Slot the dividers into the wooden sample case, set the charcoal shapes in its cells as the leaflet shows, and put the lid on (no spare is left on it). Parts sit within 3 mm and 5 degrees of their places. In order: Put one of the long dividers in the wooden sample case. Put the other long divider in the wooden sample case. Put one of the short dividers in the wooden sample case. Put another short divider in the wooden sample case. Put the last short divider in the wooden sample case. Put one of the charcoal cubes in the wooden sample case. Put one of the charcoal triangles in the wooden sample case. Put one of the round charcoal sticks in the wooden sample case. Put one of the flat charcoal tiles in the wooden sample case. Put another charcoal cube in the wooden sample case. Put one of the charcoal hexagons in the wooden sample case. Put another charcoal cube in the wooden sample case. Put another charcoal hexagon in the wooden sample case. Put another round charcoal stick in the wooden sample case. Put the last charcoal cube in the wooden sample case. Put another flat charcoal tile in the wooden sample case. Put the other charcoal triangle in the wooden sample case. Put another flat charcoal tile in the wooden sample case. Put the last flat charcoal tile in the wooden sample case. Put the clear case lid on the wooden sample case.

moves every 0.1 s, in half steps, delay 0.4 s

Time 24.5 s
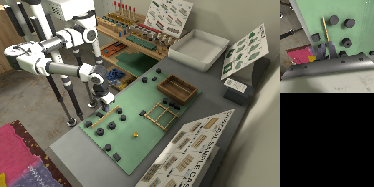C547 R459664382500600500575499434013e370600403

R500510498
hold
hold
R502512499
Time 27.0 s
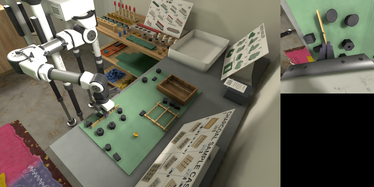C547 R459671379500600499575499434002e371605402

R583474540500460502500
R591488542500460500500
R590496544498460500500
R590500544498462500500
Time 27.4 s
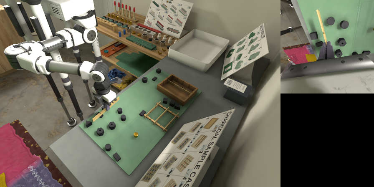C547 R463658381501600499581499441002e374598401

R590502544498462500500
R592500544500462500500
R592500544500460500500
R590500544498460500500
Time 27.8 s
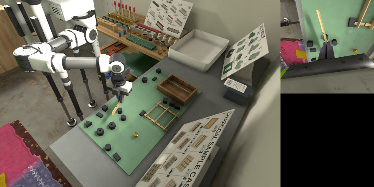C547 R480654389500600499594500466002e390595392

R590500544499462498500
R590500546499462498500
R592500546498460500500
R592500544498460500500
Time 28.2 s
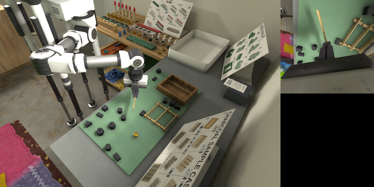C547 R499654398500600498600500493002e409595387

R590500544499462498500
R590500544499462498500
R590500544499460498500e593512522
R592502544498460500500
